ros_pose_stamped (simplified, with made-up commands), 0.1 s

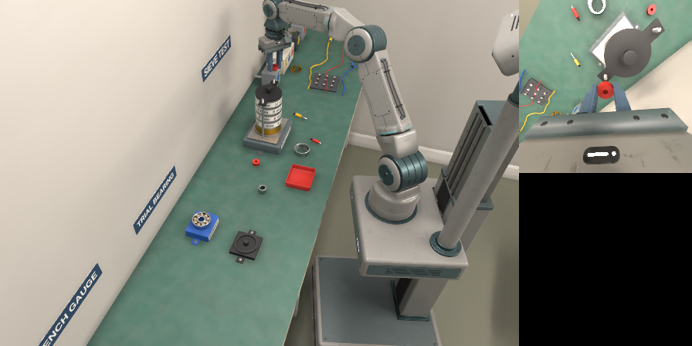R 454 -457 1089, 0 -1 -100, 82 57 0, 26. Base. Camera 430 909 1927, 4 -70 -71, -100 -5 -1
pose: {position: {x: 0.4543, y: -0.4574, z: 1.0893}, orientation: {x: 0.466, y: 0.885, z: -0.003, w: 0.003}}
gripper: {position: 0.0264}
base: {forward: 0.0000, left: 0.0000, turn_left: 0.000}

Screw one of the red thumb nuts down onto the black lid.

pose: {position: {x: 0.4544, y: -0.4577, z: 1.0840}, orientation: {x: 0.467, y: 0.884, z: -0.003, w: 0.004}}
gripper: {position: 0.0000}
base: {forward: 0.0002, left: 0.0000, turn_left: 0.000}
